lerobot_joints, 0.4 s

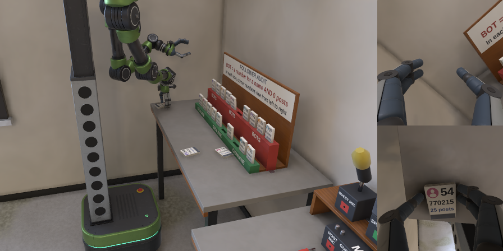R joints -56 30 48 35 -53 119, 373 305 17, 0 0 -100, 21 -98 0, 65, tips 0 -41 145, 12 41 147, -12 41 147. L joints 40 -5 125 60 -90 -8, 548 360 375, 99 -9 6, -2 -67 -74, 65, tips 0 42 145, 12 -41 147, -12 -41 147. Torso joints 712. Base. Camera -63 -1709 824, 26 87 -43, 96 -28 1
{"right_j1.pos": -56.1, "right_j2.pos": 30.4, "right_j3.pos": 47.5, "right_j4.pos": 34.9, "right_j5.pos": -53.2, "right_j6.pos": 119.1, "right_grip.pos": 52, "right_thumb_x.pos": 0.0, "right_thumb_y.pos": -41.3, "right_thumb_z.pos": 145.1, "right_index_x.pos": 11.5, "right_index_y.pos": 41.0, "right_index_z.pos": 146.7, "right_middle_x.pos": -11.5, "right_middle_y.pos": 40.8, "right_middle_z.pos": 146.6, "left_j1.pos": 40.1, "left_j2.pos": -4.9, "left_j3.pos": 125.1, "left_j4.pos": 60.2, "left_j5.pos": -90.2, "left_j6.pos": -8.2, "left_grip.pos": 52, "left_thumb_x.pos": 0.0, "left_thumb_y.pos": 41.6, "left_thumb_z.pos": 145.1, "left_index_x.pos": 11.5, "left_index_y.pos": -40.8, "left_index_z.pos": 146.6, "left_middle_x.pos": -11.5, "left_middle_y.pos": -40.7, "left_middle_z.pos": 146.7, "t1.pos": 711.6, "forward.pos": 0.0, "left.pos": 0.0, "turn_left.pos": 0.0}

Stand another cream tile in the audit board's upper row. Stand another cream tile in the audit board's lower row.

{"right_j1.pos": -56.1, "right_j2.pos": 30.4, "right_j3.pos": 47.4, "right_j4.pos": 35.2, "right_j5.pos": -53.1, "right_j6.pos": 118.8, "right_grip.pos": 44, "right_thumb_x.pos": 0.0, "right_thumb_y.pos": -36.3, "right_thumb_z.pos": 145.1, "right_index_x.pos": 11.5, "right_index_y.pos": 36.0, "right_index_z.pos": 146.7, "right_middle_x.pos": -11.5, "right_middle_y.pos": 35.8, "right_middle_z.pos": 146.6, "left_j1.pos": 40.1, "left_j2.pos": -4.9, "left_j3.pos": 125.0, "left_j4.pos": 60.2, "left_j5.pos": -90.2, "left_j6.pos": -8.2, "left_grip.pos": 52, "left_thumb_x.pos": 0.0, "left_thumb_y.pos": 41.1, "left_thumb_z.pos": 145.1, "left_index_x.pos": 11.5, "left_index_y.pos": -41.5, "left_index_z.pos": 146.6, "left_middle_x.pos": -11.5, "left_middle_y.pos": -41.4, "left_middle_z.pos": 146.7, "t1.pos": 711.5, "forward.pos": 0.0, "left.pos": -0.1, "turn_left.pos": 0.0}
